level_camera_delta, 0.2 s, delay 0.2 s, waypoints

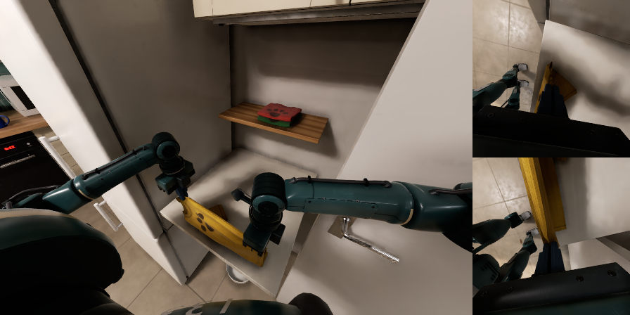R 64 437 209, 2 100 4, 54 -4 84, 3. L -185 437 375, 3 100 3, 53 -4 84, 3. Base. Head 22 36. Camera 1443, 0 59 81, 100 0 0

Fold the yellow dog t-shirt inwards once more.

R501507502495500504499 L500506502497500503497 B500500500 E501500
